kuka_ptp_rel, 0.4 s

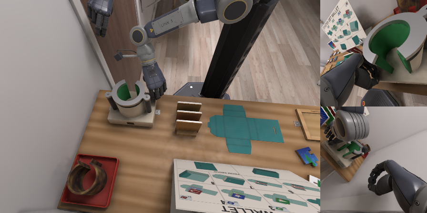R joints 35 7 -1 102 47 -78 -86, 480 -308 251, 44 -11 -89, 64 73 23, 20, tips 15 30 124, 23 65 125, 6 65 125, -10 43 56, -22 42 51. L joints -50 48 8 15 -41 -82 125, 462 -58 64, 0 0 -100, -39 -92 0, 20, tips 15 -29 124, 21 -65 125, 4 -64 125, -12 -58 122, -28 -60 109. Torso joints 743. Base. Camera 706 260 640, -34 -37 -86, -72 70 -2

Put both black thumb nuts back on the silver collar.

R: GRIP(5.4)
L: PTP_REL {A1 -1.33, A2 -4.31, A3 0.40, A4 15.34, A5 0.76, A6 -8.68, A7 -6.67}
L: GRIP(5.6)
